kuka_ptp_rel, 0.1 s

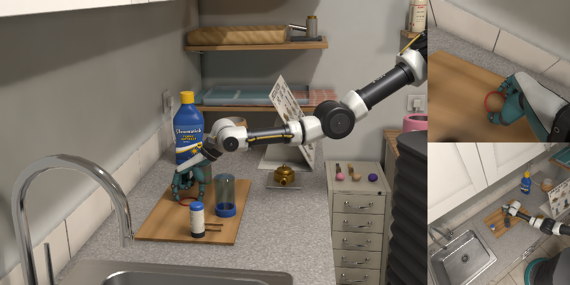R joints 53 2 36 -2 -49 29, 715 -256 26, 11 23 -97, 91 -42 0, 37, tips 15 9 124, 15 78 126, 6 44 75, -10 40 66, -21 39 60. Torso joints 440. Base. Camera 848 1057 603, -16 -94 -30, -98 18 -4

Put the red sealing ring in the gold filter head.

PTP_REL {A1 0.00, A2 0.00, A3 0.09, A4 0.00, A5 -0.09, A6 0.00}
GRIP(24.5)
SET_thumb({thumb_x 0.0, thumb_y 1.4, thumb_z 0.0})
SET_index({index_x 0.0, index_y -1.1, index_z 0.0})
SET_middle({middle_x 0.0, middle_y 0.0, middle_z -1.0})
SET_ring({ring_x 0.0, ring_y 0.0, ring_z -1.0})
SET_little({little_x 0.5, little_y 0.0, little_z -1.0})
